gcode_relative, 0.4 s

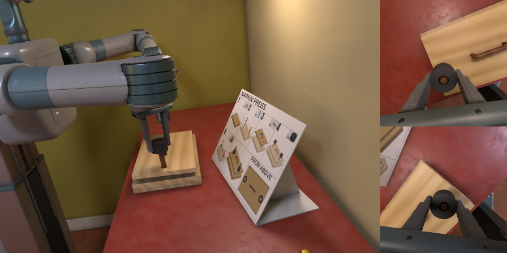R 425 -45 156, -1 0 -100, -85 -53 1, 57. L 425 255 156, 0 -1 -100, -21 -98 1, 57. Base. Camera 557 -965 565, -2 93 -36, 99 -3 -14

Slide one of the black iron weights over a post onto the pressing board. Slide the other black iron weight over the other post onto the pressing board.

T1 G91 G1 X0.6 Y-0.9 Z-8.9 A0.0 B0.0 C0.0 S46.8
T2 G91 G1 X0.3 Y-0.6 Z-9.2 A0.0 B0.0 C0.0 S46.6
